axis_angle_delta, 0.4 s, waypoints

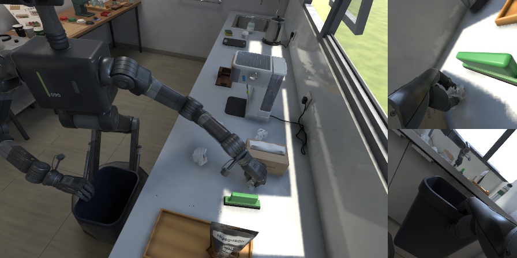R 266 59 682, 5 42 -91, 11 90 42, 0, tips 15 38 124, 21 54 125, 5 53 125, -13 54 120, -27 61 108. L 252 770 817, -17 20 -96, -53 -84 -8, 7, tips 15 -32 125, 24 -53 126, 6 -54 126, -10 -40 66, -21 -39 60. Base. Camera 764 475 1583, -73 3 -68, -2 100 7

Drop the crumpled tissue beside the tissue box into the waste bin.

right position: 0.0 0.0 0.2; rotation: 0.98 -0.19 0.00 0.8; gripper: 0.0; thumb: 0.1 3.2 -1.6; index: -0.1 -1.4 -0.6; middle: 0.0 -1.0 -0.6; ring: 0.1 -0.4 -0.1; little: 0.0 0.0 0.0
left position: 0.1 0.1 1.4; gripper: 0.0; thumb: 0.1 -1.0 -0.2; index: -0.1 0.7 -0.3; middle: 0.0 0.8 -0.2; ring: 0.0 0.0 0.0; little: 0.0 -0.1 -0.1
base: 0.0 0.0 0.0
